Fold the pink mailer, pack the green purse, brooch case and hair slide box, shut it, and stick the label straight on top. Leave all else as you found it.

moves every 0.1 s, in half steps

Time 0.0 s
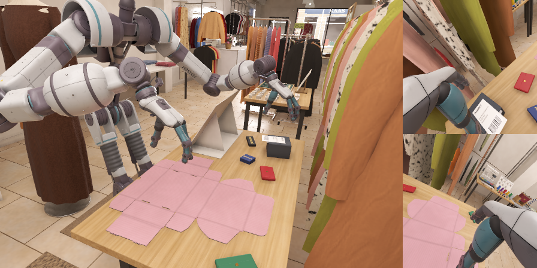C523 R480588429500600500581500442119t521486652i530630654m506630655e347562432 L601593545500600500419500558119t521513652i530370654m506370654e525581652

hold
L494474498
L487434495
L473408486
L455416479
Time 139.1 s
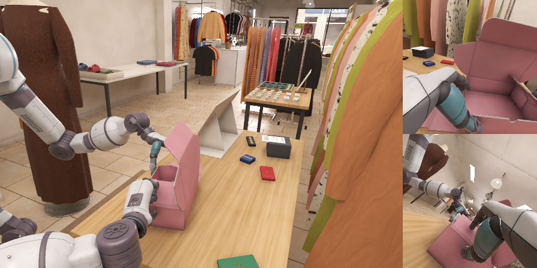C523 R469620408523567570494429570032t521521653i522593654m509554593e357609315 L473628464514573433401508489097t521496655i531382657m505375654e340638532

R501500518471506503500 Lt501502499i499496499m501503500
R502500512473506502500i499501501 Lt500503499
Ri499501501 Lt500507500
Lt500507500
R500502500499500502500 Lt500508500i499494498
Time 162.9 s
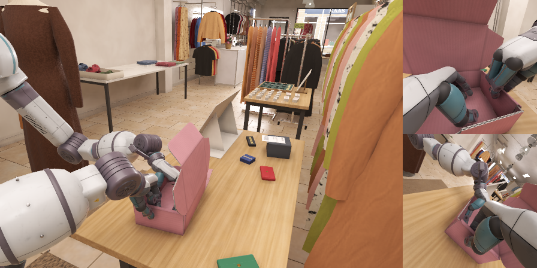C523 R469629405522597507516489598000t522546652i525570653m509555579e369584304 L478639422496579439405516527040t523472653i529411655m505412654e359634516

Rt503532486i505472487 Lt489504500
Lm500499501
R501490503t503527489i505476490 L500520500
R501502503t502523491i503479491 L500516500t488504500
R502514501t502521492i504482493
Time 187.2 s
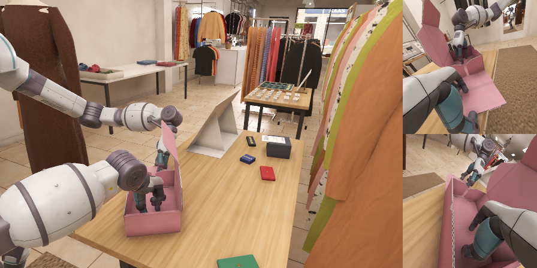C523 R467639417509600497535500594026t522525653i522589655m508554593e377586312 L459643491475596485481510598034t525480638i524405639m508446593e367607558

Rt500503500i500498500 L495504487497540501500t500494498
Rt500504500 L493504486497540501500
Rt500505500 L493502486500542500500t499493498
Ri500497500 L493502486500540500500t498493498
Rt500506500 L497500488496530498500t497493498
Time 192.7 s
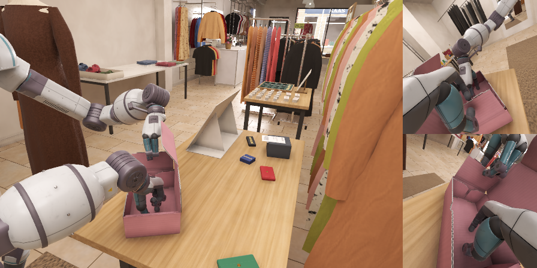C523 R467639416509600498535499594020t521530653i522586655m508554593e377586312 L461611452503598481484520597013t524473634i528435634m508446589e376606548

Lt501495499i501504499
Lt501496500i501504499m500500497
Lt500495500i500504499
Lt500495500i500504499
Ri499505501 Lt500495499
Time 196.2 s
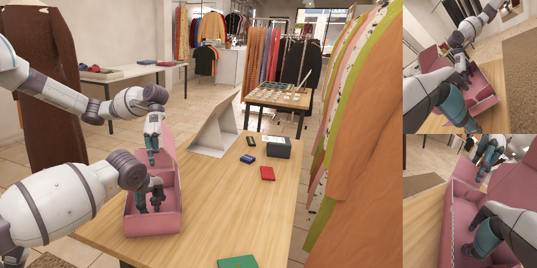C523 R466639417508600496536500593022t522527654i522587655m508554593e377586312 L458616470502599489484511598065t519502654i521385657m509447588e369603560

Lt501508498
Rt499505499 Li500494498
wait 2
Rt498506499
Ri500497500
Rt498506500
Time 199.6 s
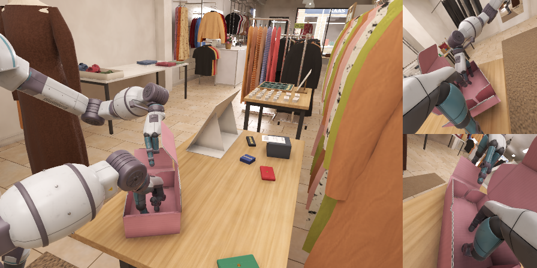C523 R466639417509600497535499594021t522529653i522586655m508554593e377586312 L458616470502599489484511598085t521514652i521371653m509445593e369603560

Rt504496501
Ri499504500
Rt503497501
hold
Rt502497501i499504501
Rt502498501
hold
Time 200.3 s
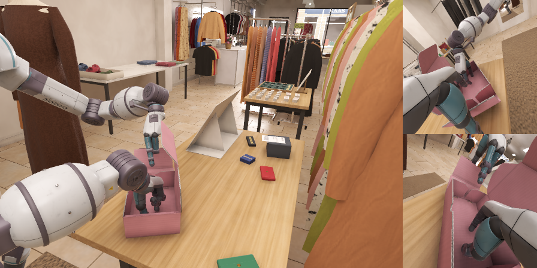C523 R466639417509600497535500594022t523528653i522587655m508554593e377586312 L458616470502599489484511598085t521514652i521371653m509445593e369603560

Rt501498501
Rt501498501
hold
Rt501498501
Rt500498501
hold
Rt500499500
hold
Rt499499500
Rt499499500
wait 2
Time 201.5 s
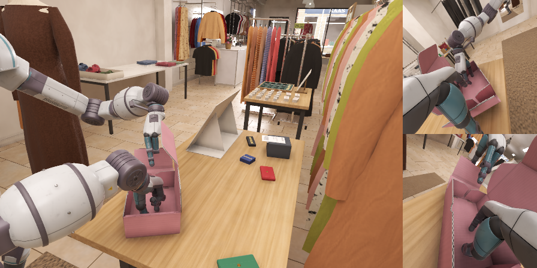C523 R466639417509600497535500594022t522528653i522587655m508554593e377586312 L458616470502599489484511598085t521514652i521371653m509445593e369603560

L495492522492502492500t500498501i500509502
Rt498500500 L485482541485502485500t500495501i500512502
L478476556478502480500t500492501i500514501
L478476556477504482500t500489501i500512500
L481478555477504482500t500488501i500511500
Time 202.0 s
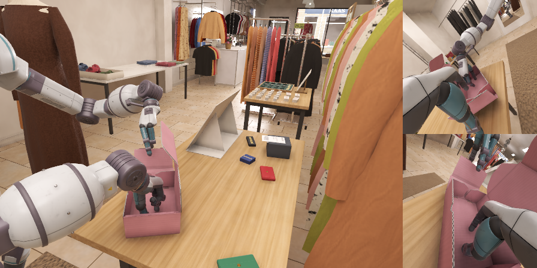C523 R466639417509600497535500594022t522528653i522587655m508554593e377586312 L454611479514596477488525596070t522506654i522387655m509445593e357605568

L484480554477504482500i500510500
Rt498500500 L482484551477504482500t500495498i500511500
L486492553472504484500t500494499i500511500
L496520555462506488500t500492500i500505500
Rt497500500 L508550553451510492500t500490500i500505500
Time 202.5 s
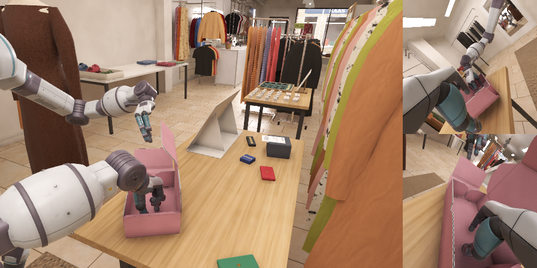C523 R466639417509600497535499593021t522529653i522587655m508554593e377586312 L450607491527585454497548588049t522493653i522402655m509445593e340611573

L515578530448512495500t500489500i500504500
Rt497500500 L517590501451510497500t500489500
R501526498i499503500 L515584470464508498500t500499500i500503500
Rt497501500 L514566452477504499500t500495499i501508499m500500498
L514530441489502500500t500499500i499500500m500501500e512524457
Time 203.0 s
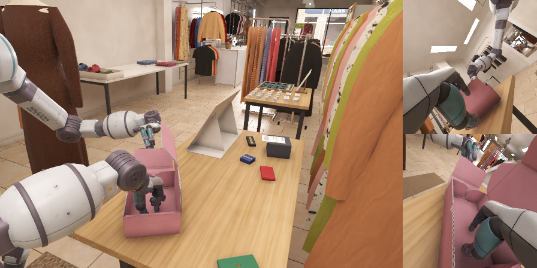C523 R466639417509600497536500593022t522529653i522587655m508554593e377586312 L452624490525562425506576565036t522483653i522408654m509445593e336627555

L514500436t500496500i500498500e515510474
L515478435500500500500m500500501e520504483
L514476432t500498500i500498500
Ri499502501 L514482432
Rt496501500 L515488430
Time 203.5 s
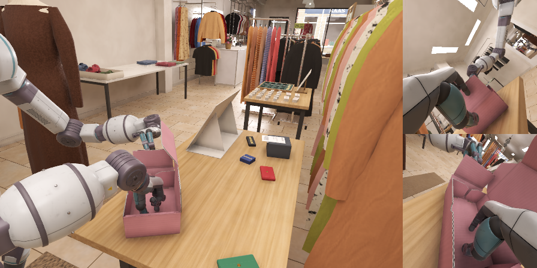C523 R466639417509600497536500593022t522529653i522587654m508554593e377586312 L455620475525560424506577563033t521479653i522406654m509446593e341629549

L509500434502500501500
L504506439i499499500
Rt496502500 L500510448503500499500
L496514453504498500500
L498512460512496503500
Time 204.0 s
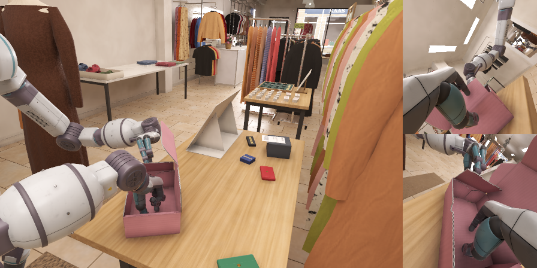C523 R466639417509600497536499593021t522529653i522587655m508554593e377586312 L455621459525562426506576565033t521479653i521406654m509446593e343632543

L499512467520496504500
L504506476528494505500
L503504482531494504500e524466541
L504504491523496503500
L503504497
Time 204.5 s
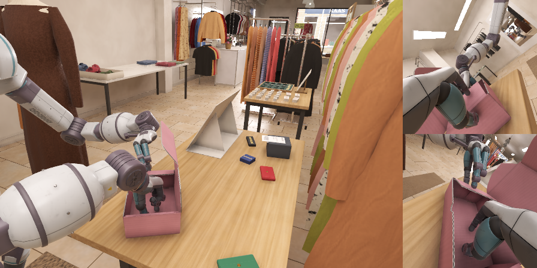C523 R466639417509600497536500593021t522529653i522587655m508554593e377586312 L455622454526577441500561579033t521479653i521405654m509446593e347626549

Lt500499500
Ri500502500 Li500501500
hold
L505506498506498502500t500497500i500503500
Rt496502500i500501500 L506506496516496503500t500495500i501505500
L506508492524494504500t500501500
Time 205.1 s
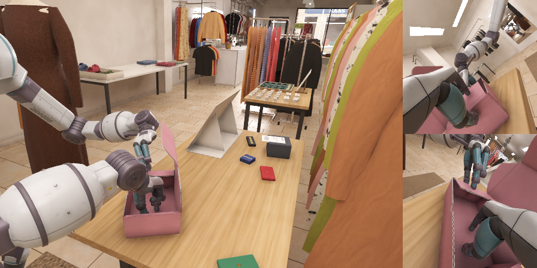C523 R466639417508600497536500593021t522529653i522587655m508554593e377586312 L455623453526580445498557582031t521477653i521405655m509446593e348625551

L506508492526494505500t500501500i501505500
Rt496502499 L505512493526494505500i500505500
L506512496526496505500i500505500
L507514499524496504500i500505500
Ri500500501 L507514499524496504500i501506500
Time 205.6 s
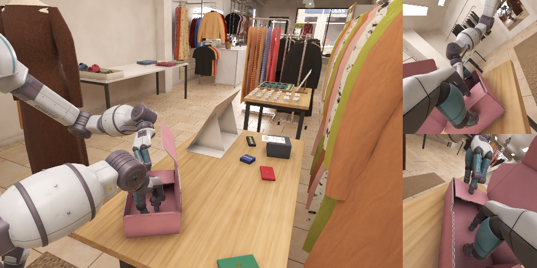C523 R466639417509600497536499593020t519530653i522587654m508554593e377586312 L456625453525591466493537593030t521478653i522410655m509446593e355619554

L504516500524494506500i501506500
L504516500522496505500t500499500i500502500
Rt500501500 L504514500520496504500t501493499i501506498m500500499
L504516500520496504500m500500497
Rt501500500 L504514500518496503500i501506499
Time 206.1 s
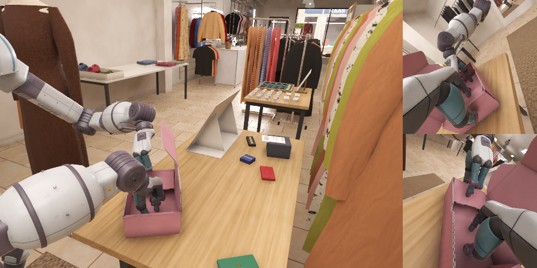C523 R466639417509600498535498594020t519530653i522587655m508554593e376586312 L456628454523596484488519597024t522473653i523413654m509446592e361615554

Ri500501500 L504514502514498502500t500498500
Rt502500501 L505510504510498502500t499498500i500505500m500500499
L504510506510498502500i500506499m500500499
Rt502500501 L504508506508498501500
Rt503499501 L504508506506498501500t500499500
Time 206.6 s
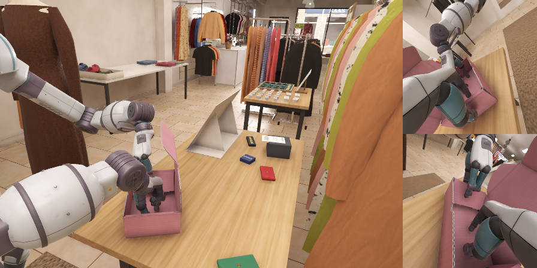C523 R466639417509600498535499594020t519530653i522587655m508554593e377586312 L456630455522597494486509599020t521470652i523415654m509446589e364613554

L504506506504500502500
Ri499501500 L502506505504500502500
Rt504498500
hold
hold
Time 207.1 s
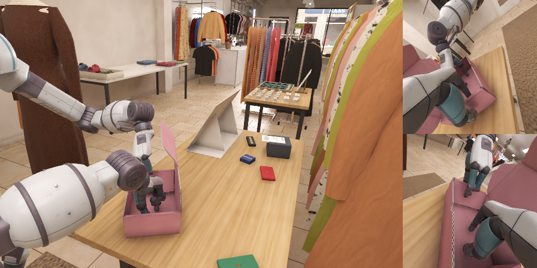C523 R466639417509600497535499594020t519530653i522587654m508554593e377586312 L456630455521598496485507599019t522470652i523415654m509446589e365612554

Rt505498501 L503504503
hold
Ri499502501
Rt505498501 L504504502
Rt505498501
Rt505498501
hold
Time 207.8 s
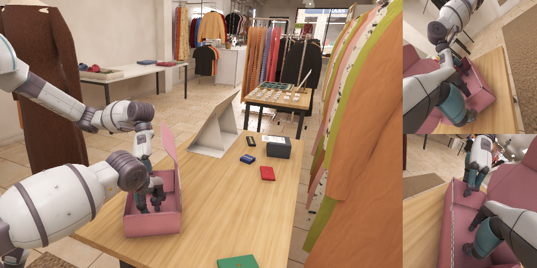C523 R467639417509600498535499594020t521530653i522587655m508554593e377586312 L456630456521598496485507599019t522470652i523415654m509446589e365612554

Rt506497501
L503502503496500500500
L503500503492500499500
Rt506496501 L503500503492500499500t500498500i501507499
Ri499500500 L503500503492500499500
L503500503492500499500
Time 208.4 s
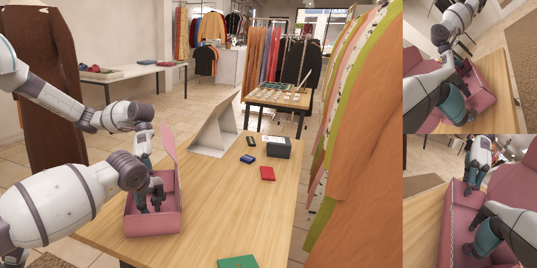C523 R467639417509600497535499594020t521530653i522587655m508554593e377586312 L456630456522597492485511598018t522469652i523416654m509446589e362613555

L503500503492500499500t500498500i501506499
L503500503491500501500i501506499
L502502505491500501500i501506499
Rt506496500i500500499 L502502505492500499500t500499500i501507499
L503502503494500499500t500499500
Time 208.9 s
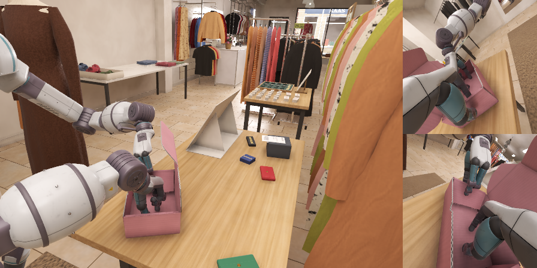C523 R467639417509600497535499594020t521530653i522587655m508554593e377586312 L456629456523596485485519597015t522467653i523417655m509446589e359615556

hold
Rt506496501
hold
Ri500499501
hold
Rt506496502 L503502503498500499500
hold
Ri500499500 L503500503496500498500
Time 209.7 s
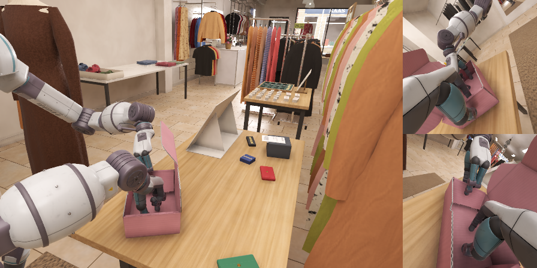C523 R467639417509600497535499594022t523529653i522588655m508554593e377586312 L456629456524596483485521597014t522466653i523418655m509446589e359615556

Rt504497501
Ri500498500 L503500503496500500500t500498500i501507499
Rt503497501
L503502503497500501500
Rt502498501i500498500 Lt500499500
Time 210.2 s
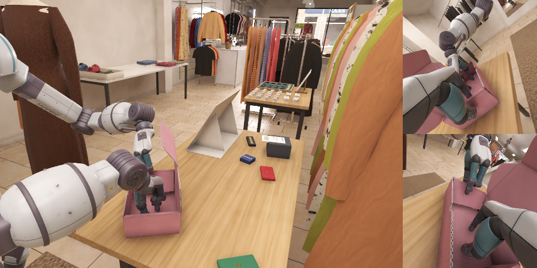C523 R467639417509600497535500594022t523528654i522587655m508554593e377586312 L456628456524595480485524596012t522465653i524420655m509446589e358616556

hold
Rt502498500
hold
Rt501498500
Rt501499500 L501502503
Ri500498499 L501502503498500499500
Rt500499500 L503502503
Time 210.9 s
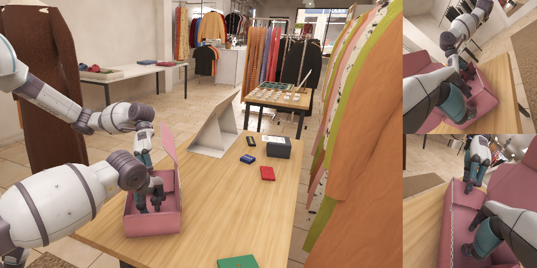C523 R467639417509600497535499594022t523528653i522587655m508554593e377586312 L456628456524595480485524596011t522464653i524420655m509446589e357616556

L503502503t500498500i501507499
Rt500500501 L504500502
Ri500497500 L504500502497500501500
hold
L503502503t500498499i501508498
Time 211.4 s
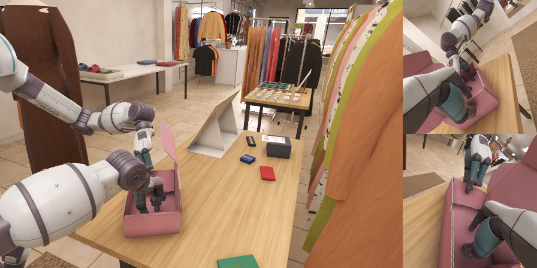C523 R467639417509600497535500594021t522529654i522587655m508554593e377586312 L456628456524595478485526596009t522463653i524421655m509446589e357616556

hold
hold
Rt499500500
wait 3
L504502502
L503500503
Rt499501500
L503500503
hold
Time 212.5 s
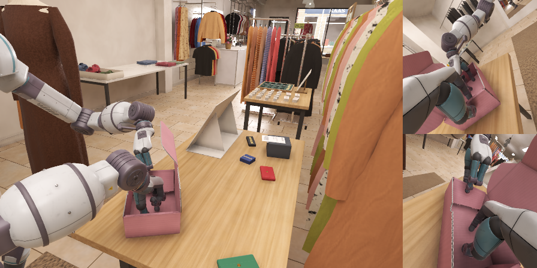C523 R466639417509600497536500593021t522529653i522587655m508554593e377586312 L456627456524595478485526596007t522461652i524422655m509446589e357616557

Rt499501499 L504502502
hold
hold
hold
L504508502506502501500
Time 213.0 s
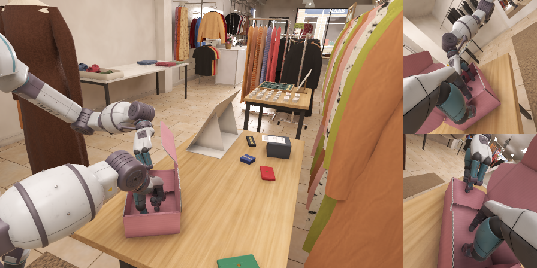C523 R467639417509600498535499593022t522528653i522587655m508554593e377586312 L456627456524595478485526596007t522461652i524423655m509446589e357616557

Rt498502500 L503514499514502502500
L503518499518500503500
Rt498503501 L503520499518500503500
L504522500518500503500
L504522500518500503500t500498500i501507499m500500499
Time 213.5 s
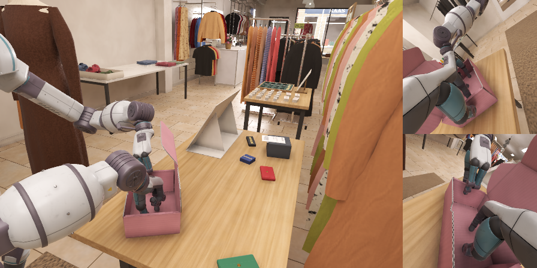C523 R466639417509600497536499593021t521529653i522587655m508554593e377586312 L456630456523597491485513598006t522461652i524424654m509446589e362613555

L504520502514500504500t500497500
L504516502507500503500t500496500i501508498m500500498
L504516502506500502500t500496499i501509497
L504518502t500496499i502511497
L503520503504500502500t500495499i502511497m500500499
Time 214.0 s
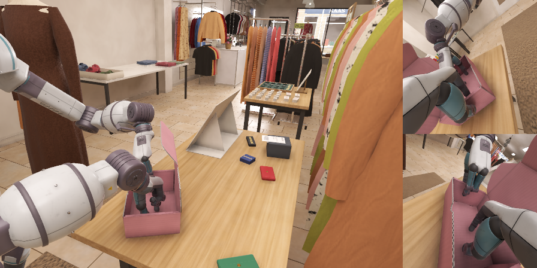C523 R466639417509600497536500593021t521529654i522587655m508554593e377586312 L456631456521598498485505599004t522459652i524424654m509446587e365612554

L503522503504498502500i502512497
Lt501493498i502513496m500500499
Li502514496m500500499
Rt499501499 Lt501491497i502515495
Ri500497500 L505518504i502516495m500500499
Lt502490497i503517495m500500499
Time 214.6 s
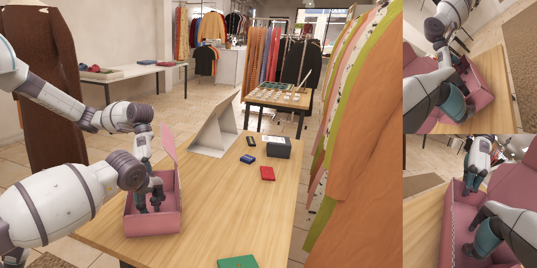C523 R466639417509600497536499593021t521529653i522587655m508554593e377586312 L456632456521598499484504599004t522459652i524425654m509446586e365612554

L504516506t502489497m500500498
L504514506t502488496i503518494
L505512504499502502500t502487496i503519494
L505508504t502486496i503520493
Rt499502500 L503506503497500501500
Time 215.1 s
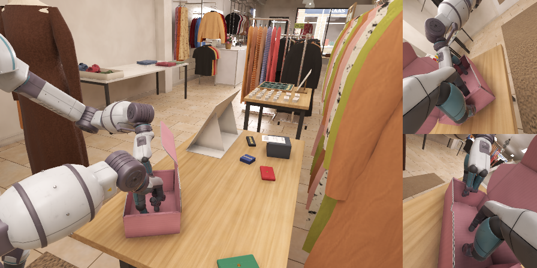C523 R466639417509600498535499593021t521529653i522587655m508554593e376586312 L456632456521598498485505599004t522459652i524425654m509445584e365612554

L503504503t502484495i504521492m500500499
L503500503498500499500
L503498503498500499500t502483494i504523491m500500498
L503496503496500500500t502482494i504524491
Rt499503501 L503494503t502481493i504525490
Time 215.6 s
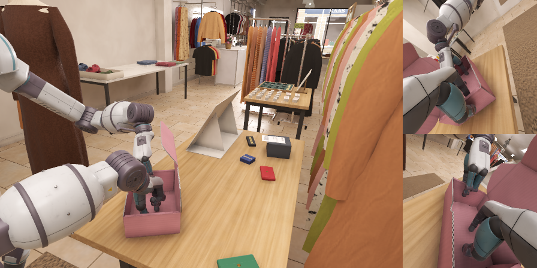C523 R466639417509600498535499594021t521528653i522586655m508554593e377586312 L456632456521598496484508598003t522459652i524425654m509445582e364613554

Ri500499500 L504492502t502478492i504527489m500499499
Lt502477492i504528489
hold
Lt503475491i506529488m500500499
Rt499502499 Lt501474490i502530487
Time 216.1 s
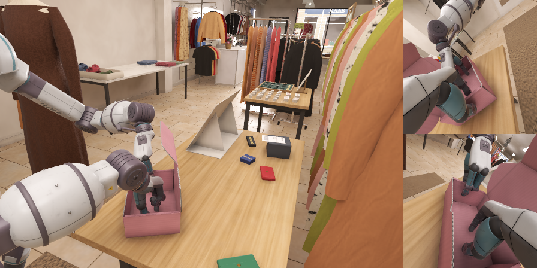C523 R466639417508600497535500594020t521529654i522586655m508554593e377586312 L456631456521598495484508598003t524459652i526426655m509445581e364613554

hold
L502494501t503472489i506531487m500500499
L502492501
L502490501t503470488i506532485
L502488501
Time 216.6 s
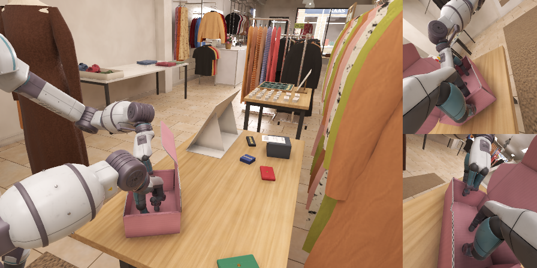C523 R466639417509600498535499594021t521529653i522586655m508554593e377586312 L456631456521598495484508598003t523459652i524427655m509445580e364613554

L502488501
L501488503
Ri500500499 L503488503
L504486502
Rt500502500
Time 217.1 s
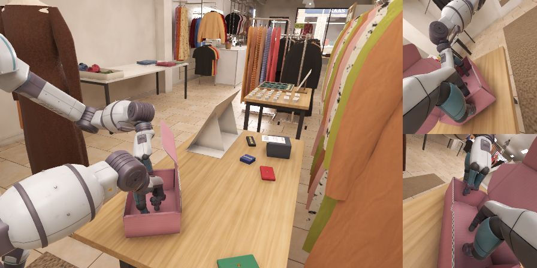C523 R466639417509600498535498594020t521530653i522587654m508554593e376586312 L456630456521598495484508598003t523458652i524427655m509445580e364612554

hold
Ri500499501 Lt503470487i506533485m500499499
hold
Rt500501500
Ri500500501
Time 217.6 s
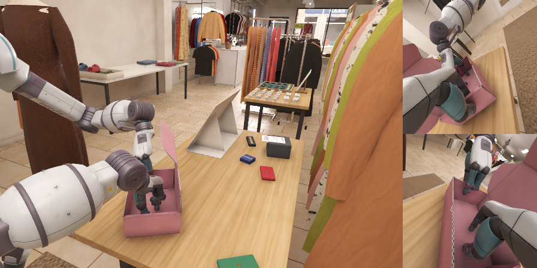C523 R467639417509600498535498594020t521529653i522586654m508554593e377586312 L456630456521598495484508598001t523457652i525429654m509444579e364612555

L500492500498500499500
Ri500501501 L500492500494500498500t503469487i505528486
Rt501502500 L502492501492502499500
L502490501489502500500
Ri500502501 L502490501487500499500
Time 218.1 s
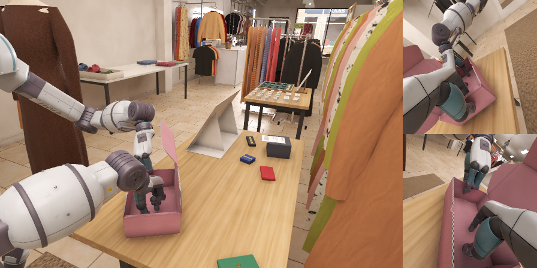C523 R467639417509600499535498594020t521529653i523586654m508554593e376586312 L456630456522597491485512598000t523455651i525432653m509444579e362613555

L502492501488500497500
L502494501490500498500
Ri499503502 L502494501490500498500
L502496501490500498500
hold
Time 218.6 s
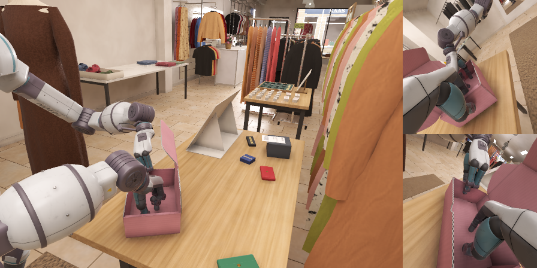C523 R467638417510600500535497594019t521530653i523584655m508554593e376586311 L456629456524596483485521597000t523455651i525432653m509444579e358615556

Rt501500500i499505501
hold
Rt500499500i499506500
hold
Ri499506500 L502500496t503475490i505525489
R499526497t500498500i499506501 L502512496t502478492i504521491
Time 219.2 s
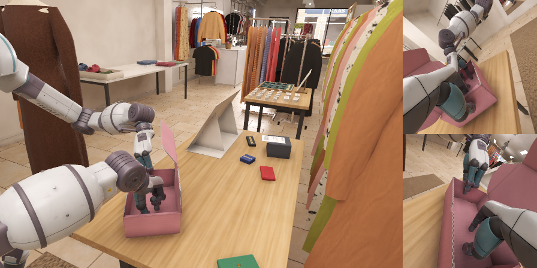C523 R467639417509600499535498594018t521531653i522586654m508554593e376586311 L456630456524595482485522596000t523456652i525432654m509444579e358615556

R499524497i499506501 L501522498t501480493i503518493
R499518497t500496501 L501528498t502482494i503516494
L502532496t501483494i502515494
L502542496t502485495i503515494
Rt501496501 L502550496t501487496i503516494
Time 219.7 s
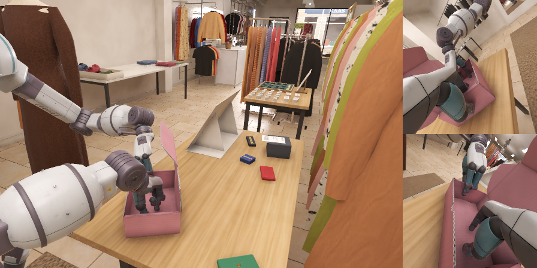C523 R466639417509600498535499594021t521530653i522589655m508554593e376586312 L456634457525595482485523596000t521455651i525432654m509444579e356616556

R503516499 L502548494
Ri500502501 L502550496i502515494
L502556496t502487496
Ri500501500 L502562496
L502570496
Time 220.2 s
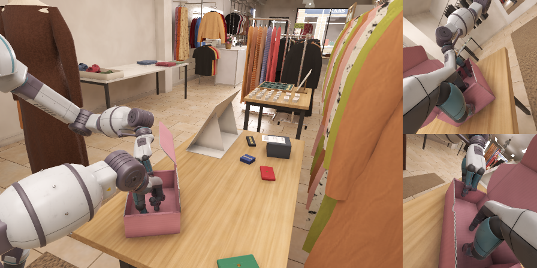C523 R466639417509600498535499594022t521529653i522589656m508554593e376586312 L456634456526595481485523596000t521457652i525433654m509442577e355617556

Rt501496500i500500499 L501572498
Ri500499500
Ri500498500 L501572498
Rt502497501
Ri500498500
Rt502498501i500497500 L501568498t501490498i501509497m500501502
L501554498t500497499i500503499m500500501
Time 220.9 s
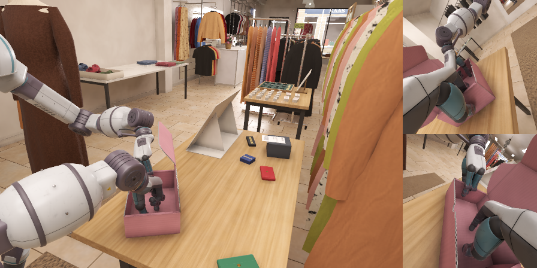C523 R466639417509600497535499594023t521528653i522589655m508554593e377586312 L456634456526595481485524596000t521457652i525433653m509443576e355617556

Ri501496499 L501538498t500501500i500499500
L501522498m500500501
Rt502499500 L501510498i500499500
Ri500499500 L501506498t501500500i500499500
Ri499500500 L501504498t500503500i499495500m500500503
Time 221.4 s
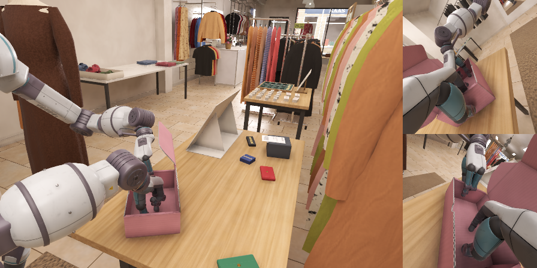C523 R466639417508600497535500594022t522527653i523586654m508554593e377586312 L456634456524595482485523596003t521460652i525431654m509442577e356617556

L500502500t501508500i499489500m500499505
Ri499501500 L500500500t501514501i498485501m500502508
Rt500501500 L502500501t501515501i498484501m499502510
Ri500502501 L502492501t500513501i498486501m499503511
L502466501t500506500m499502509
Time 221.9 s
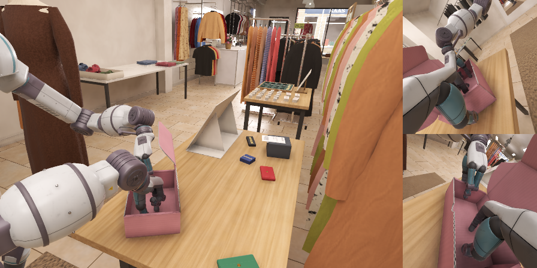C523 R466639417508600497535500594022t523528653i523586654m508554593e377586312 L456632456524595482485522596029t521477653i522411655m508445590e357616556

R501504498t499501500i499502501 L503436499t500502500i499495500m500500507
R499464497 L502418501t500499500m500500503
R497418497 L490420509501500503500m500500501
R491384490e510448476 L465424531502498505500m500500499
R481384479500498500500i500499499 L438432554504494506500
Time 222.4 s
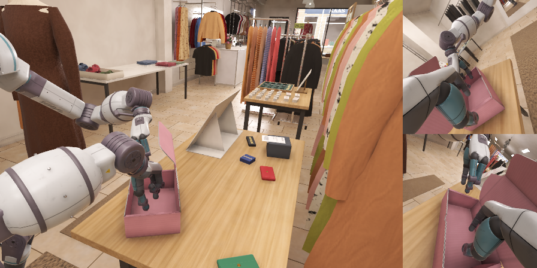C523 R466626416509600497535499594022t522529653i522588655m508554593e378581309 L454614458523596483484521596031t521477653i522407655m508446594e361610560

R477392462498492499500 L417440571506492507500
R486406446498482499500 L410446579507492509500
R523438425499468497500 L406452582509494510500
R563478414500456496500 L408454583509494510500e431450579
R596518423500456496500 L406460582508492512500
